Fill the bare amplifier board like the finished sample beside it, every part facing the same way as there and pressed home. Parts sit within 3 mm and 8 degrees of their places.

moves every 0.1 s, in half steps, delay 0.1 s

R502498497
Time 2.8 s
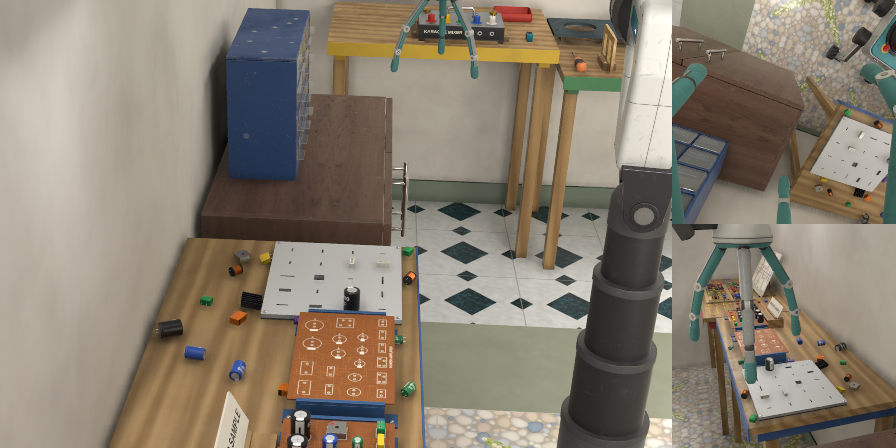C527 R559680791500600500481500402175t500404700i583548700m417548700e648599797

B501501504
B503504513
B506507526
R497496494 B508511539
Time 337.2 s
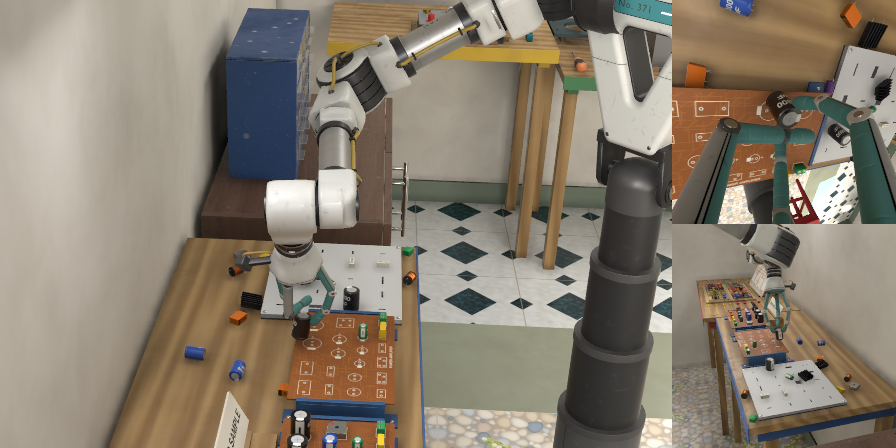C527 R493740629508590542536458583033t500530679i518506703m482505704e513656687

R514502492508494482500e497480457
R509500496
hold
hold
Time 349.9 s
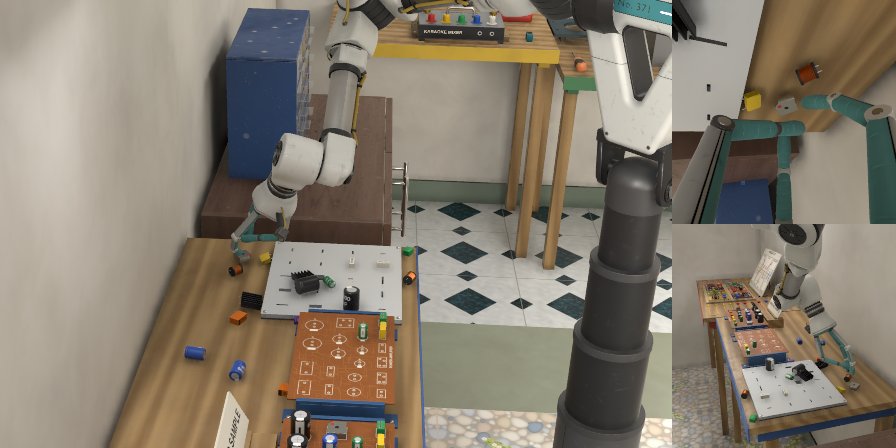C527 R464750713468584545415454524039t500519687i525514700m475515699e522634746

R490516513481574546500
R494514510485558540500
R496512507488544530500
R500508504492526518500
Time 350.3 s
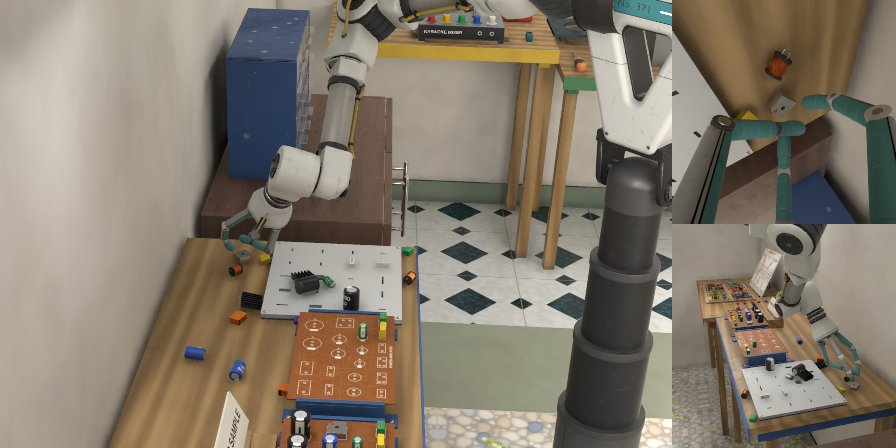C527 R462753716466580549447440560039t500519687i525514700m475515699e522639744

hold
hold
hold
hold
Rt500521484
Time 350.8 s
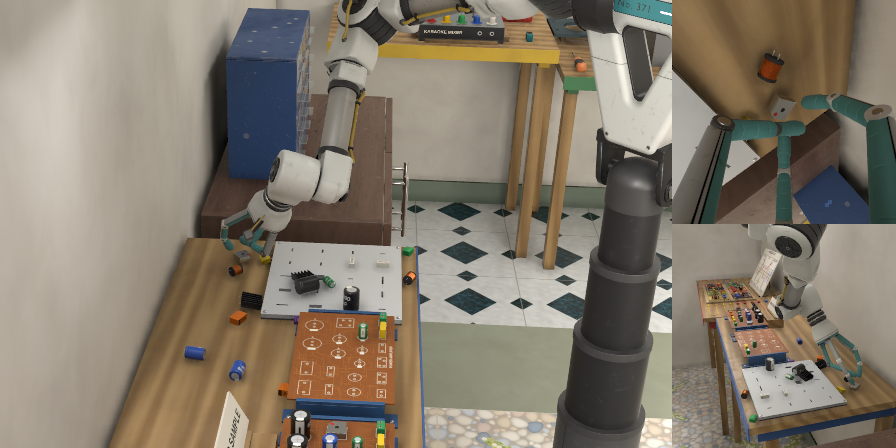C527 R462754716466579550456439566039t500519687i525514700m475515699e522640743

hold
Rt500520484
Rt500509490
hold
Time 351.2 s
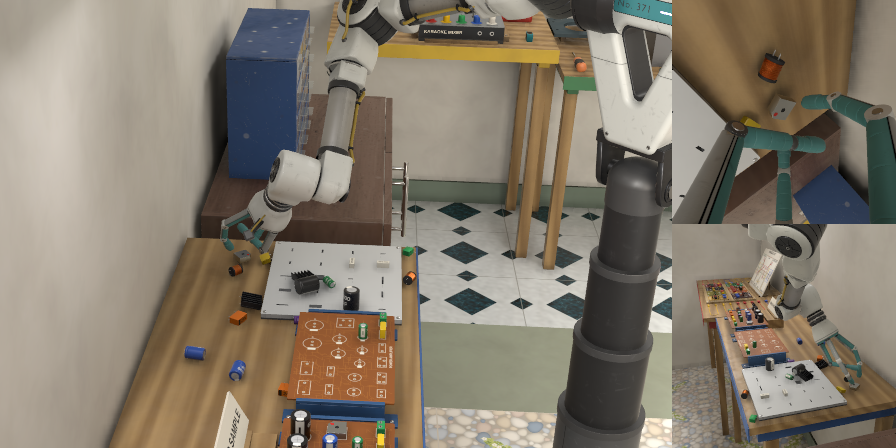C527 R462754716466579550455439566054t500543669i525514700m475515699e522640743

hold
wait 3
R502510501502500501500e496506491
R503522502503500502500e495514484
R504528500
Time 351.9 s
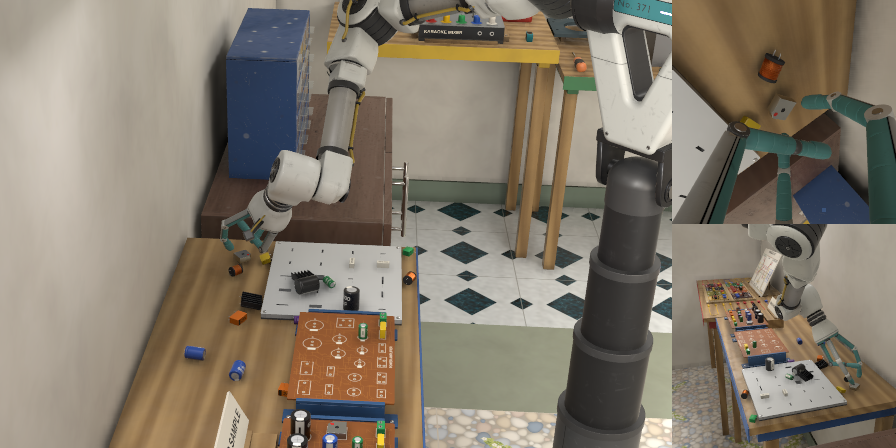C527 R462755716466579550455439566056t500546664i525514700m475515699e522641743

R503524499
R503516499
R503510499
hold
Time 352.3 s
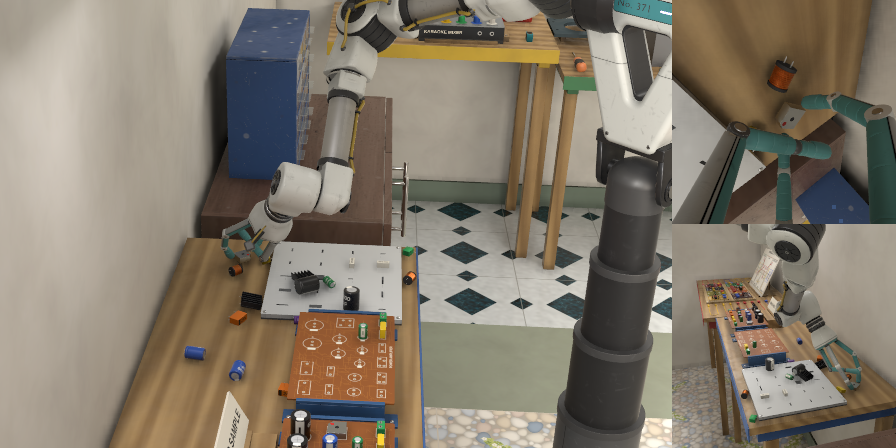C527 R462760716465578551456438565056t500546664i525514700m475515699e522643740

hold
hold
Ri488494500m510494500
Ri485492500m513492500
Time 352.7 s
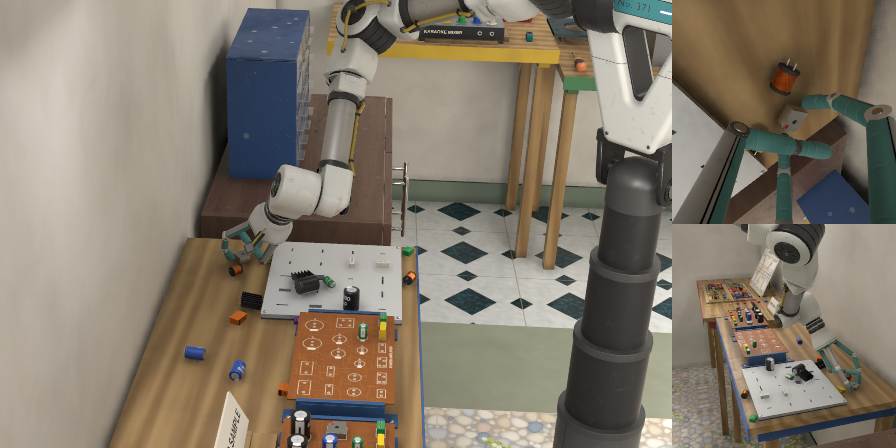C527 R462760716465578551456438565056t500546664i525514700m475515699e522644740

Ri485492499m514492500
Ri483491497m515492499
Ri482491496m517493497
Rm518494496
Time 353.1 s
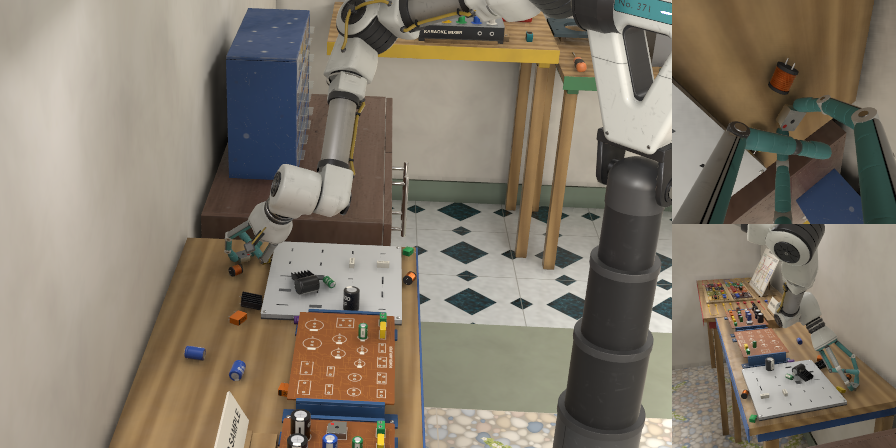C527 R462760716465578551456438565044t500546664i517508702m481509702e522644740

Ri483494495
Rm518495496
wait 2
R507484495499496497500
R513466489498490492500
R522450478495472481500
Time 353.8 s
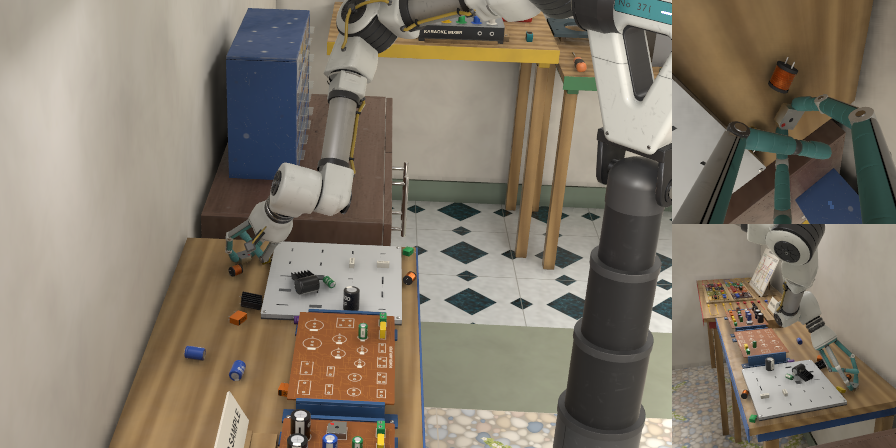C527 R462759716465579551455438564043t500546664i518505702m482507702e522643740

R529444468492456470500
R541446456489440462500
R549450445486428460500
R554456437485422462500
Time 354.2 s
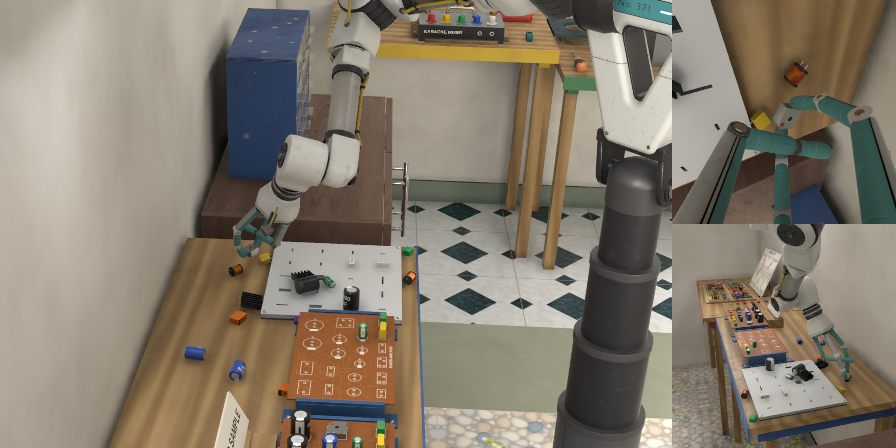C527 R467751709467587538429451551043t500546664i518504702m482507702e522634747

R557462431483418465500
R562468427483418470500
R563474425482416476500
R566478425480416482500
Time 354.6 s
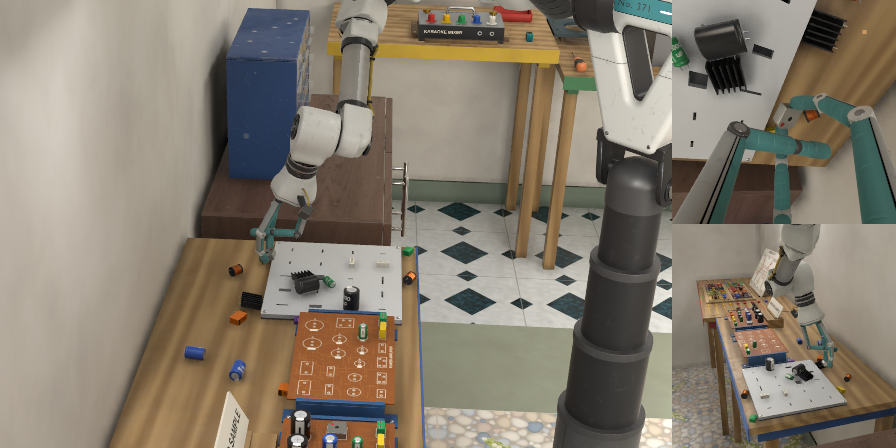C527 R477746696473595514405471514043t500546664i518504702m482507702e525624754

R566482425478414485500
R566486425477414492500
R564490424475414495500
R564492424474414501500
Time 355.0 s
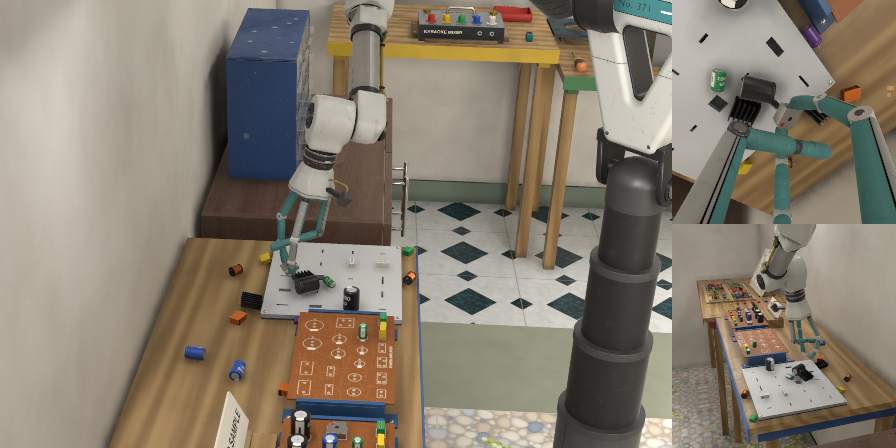C527 R488743681479597490408477469043t500546664i518504702m482507702e528619758

R564496424471416507500
R565498426470416513500
R563502430470416517500
R560506431468418523500
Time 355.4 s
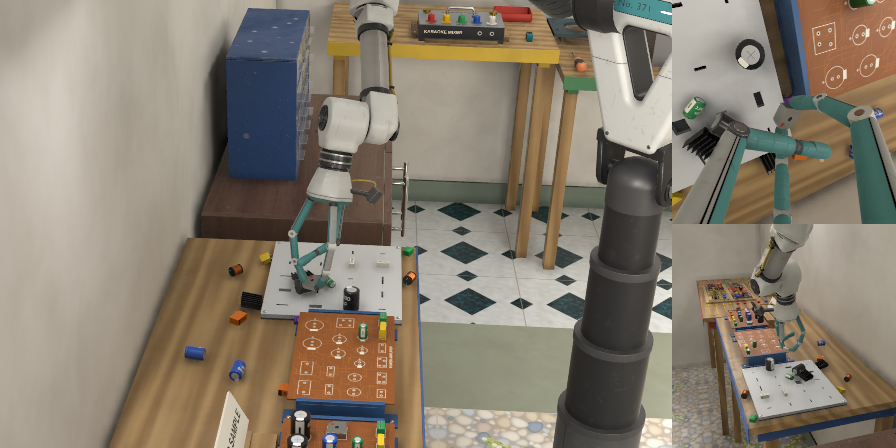C527 R499743667486593466434466433043t500546664i518504702m482507702e529617759

R555510435467422525500
R544510451471440523500
R531508469478458518500
R522506481486470513500
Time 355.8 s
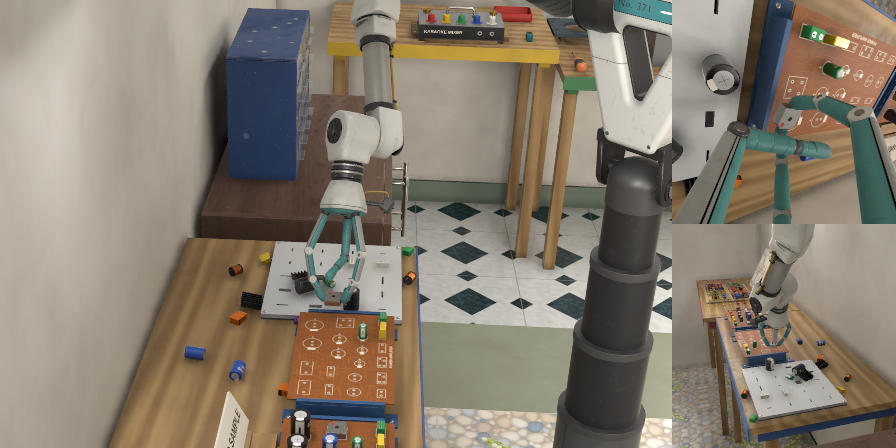C527 R507744655492584446472446421043t500546664i518504702m482507702e529620759

R517504482487476511500
R514506483488478509500
R517514487490480510500
R515518486490482510500
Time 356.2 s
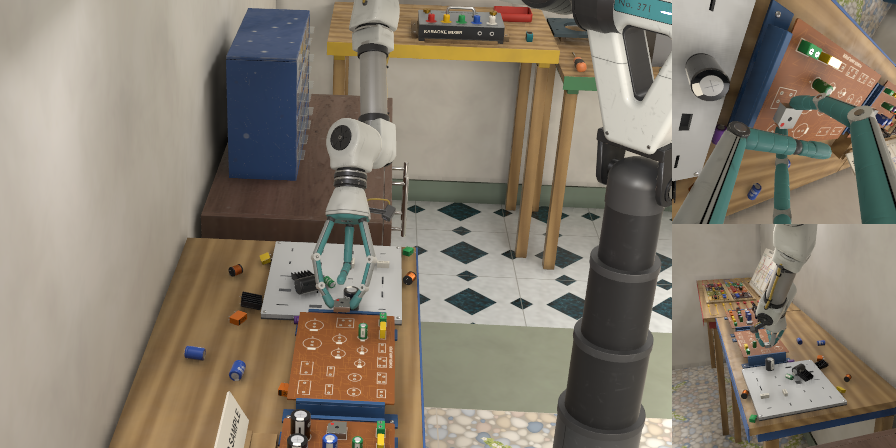C527 R510745652496579439488439422043t500546664i518504702m482507702e529623758

R511516488493488508500
R505508491495494504500
R501500494
hold
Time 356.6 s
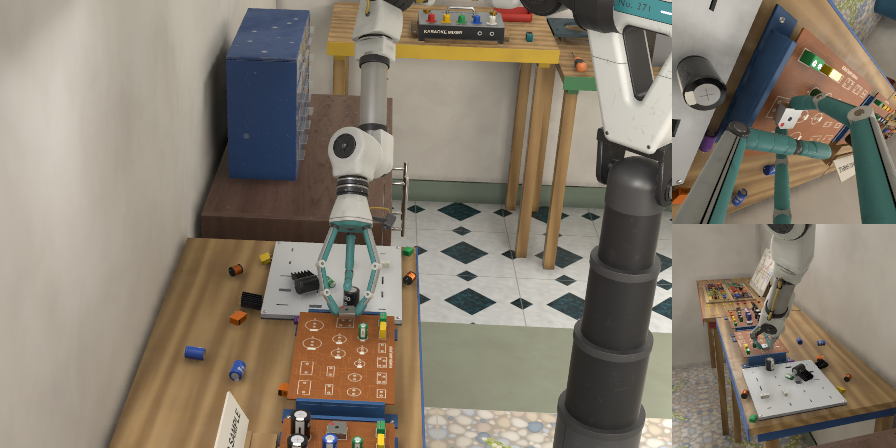C527 R512748650497577436496436424043t500546664i518504702m482507702e532629759

hold
hold
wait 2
R500498496
hold
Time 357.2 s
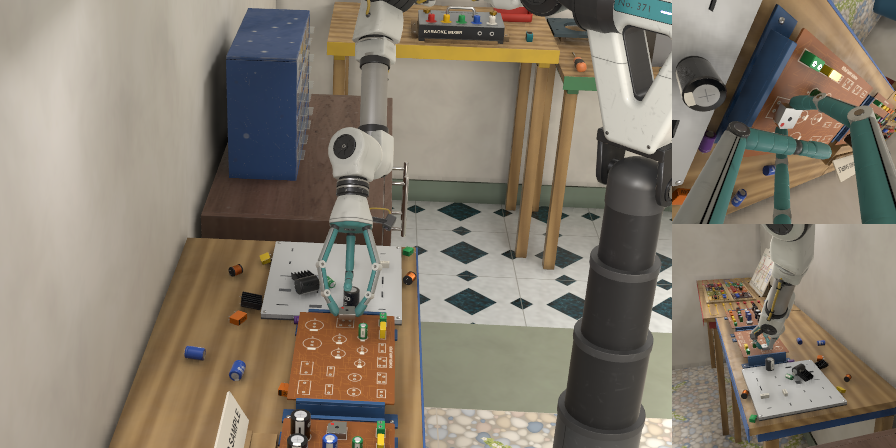C527 R512748650497576435496435424043t500546664i518504702m482507702e532629760

R500498496
hold
hold
hold
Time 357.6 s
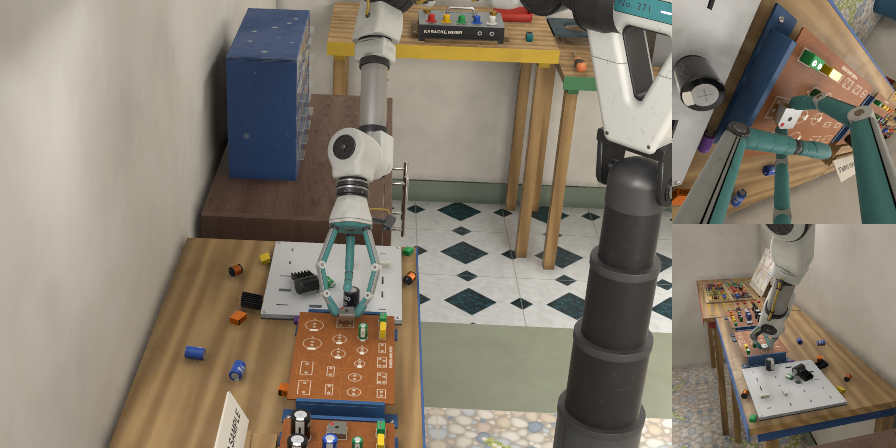C527 R511748650497576435496435424043t500546664i518504702m482507702e532630759

R503498495503506499500
R503500495505510498500
R502500492506514497500
R502500492506516497500
R503500495
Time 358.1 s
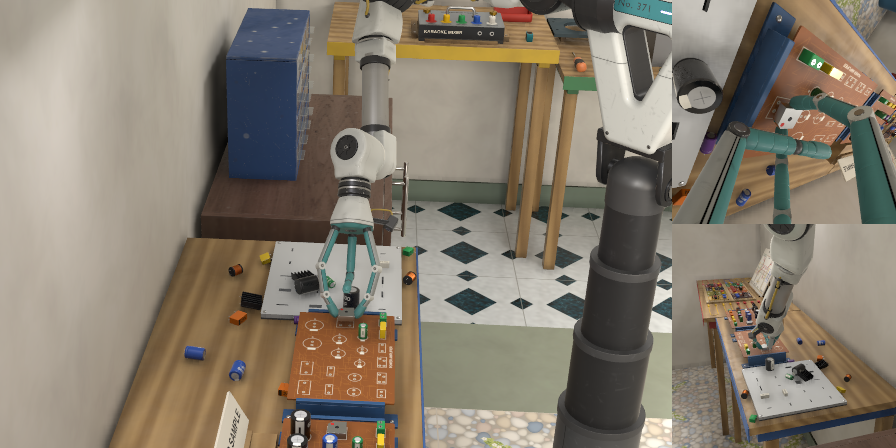C527 R511748649495578437492437423043t500546664i518504702m482507702e531629759

R504502498
R503502499
R503504499
R503504499
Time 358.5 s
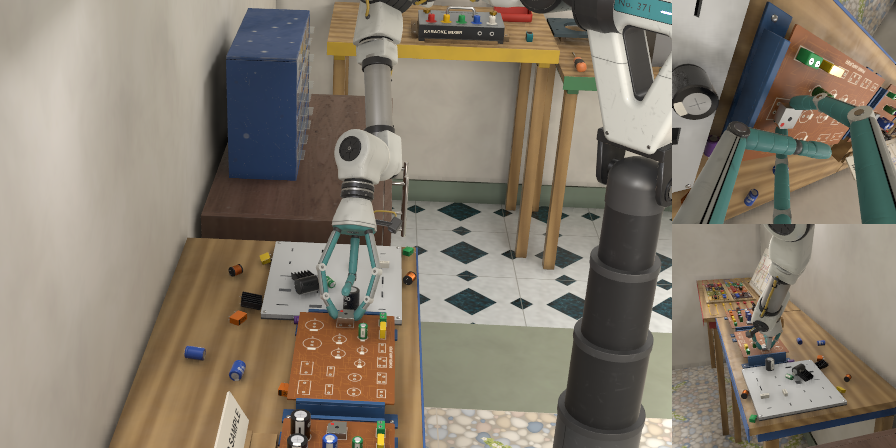C527 R511749649492579439487439422043t500546664i518504702m482507703e531630758

R502506501
hold
hold
hold
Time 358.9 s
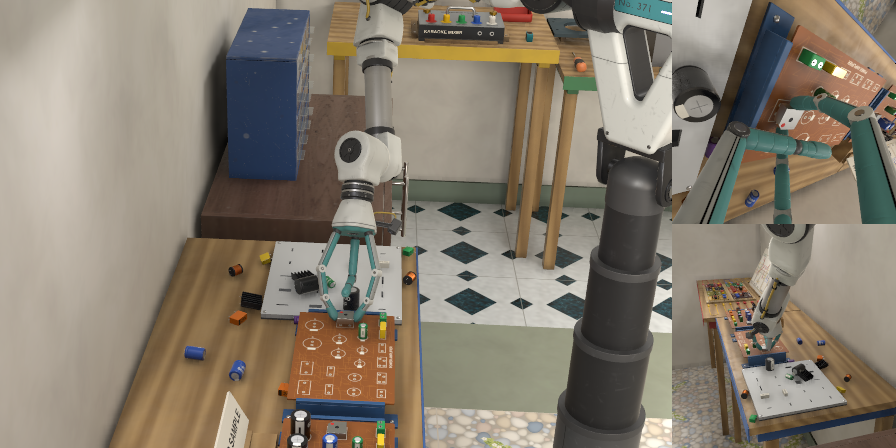C527 R511749649492579439487438422043t500546664i518504702m482508703e531631758

R503506499
R503510499
hold
hold
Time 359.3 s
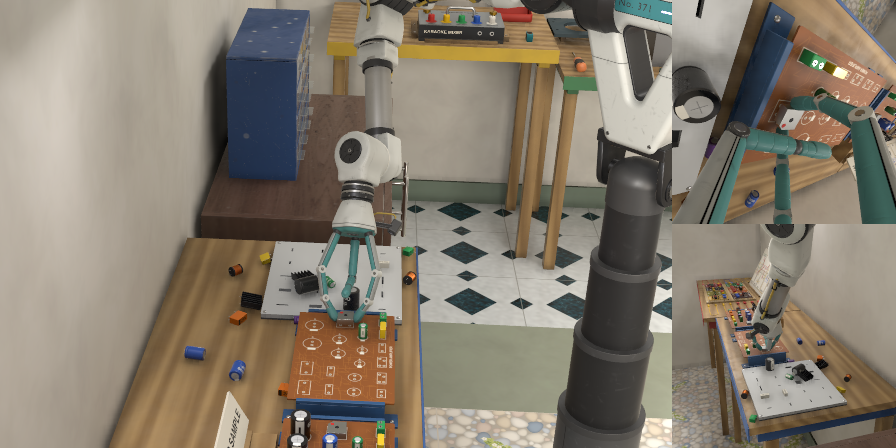C527 R511750649492579439487438422043t500546664i518505702m482508703e531631758

hold
Rt500481517
hold
Rt500480516
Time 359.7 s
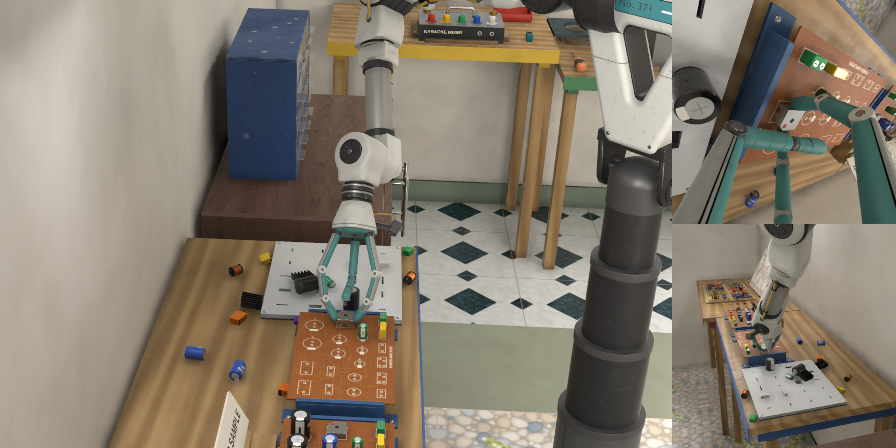C527 R511750649492579439487438422037t500535675i518505702m482509703e531631758

Rt500477514
Rt500478513
Rt500482510
Rt500486508
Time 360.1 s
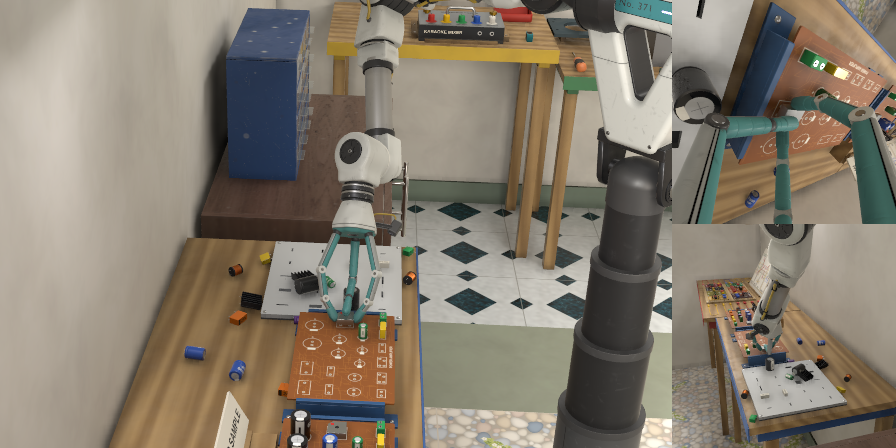C527 R511750649492579439487438422020t500511691i518505702m482508703e531631758

hold
R503508499t500488506
Rt500480508
Rt500474509
hold
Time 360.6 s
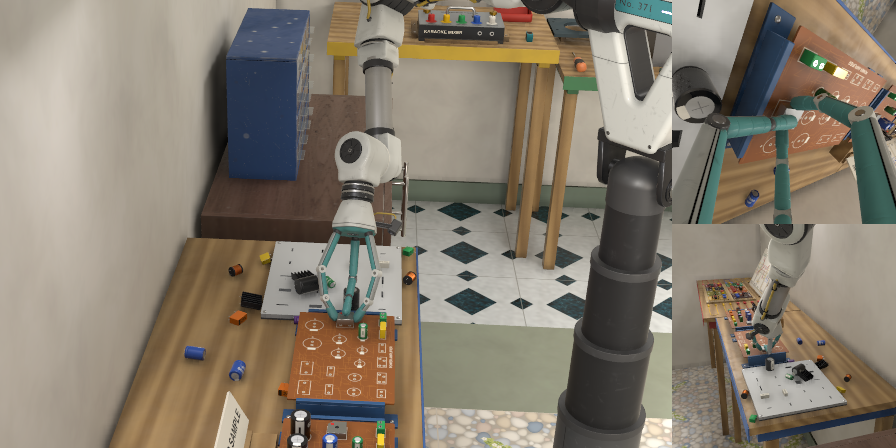C527 R511750649492578439488438422019t500510692i518505702m482508703e531631758

Rt500474509i483498495m517497496
Ri483499495m517498496
R503512502
R503516502
R503520502
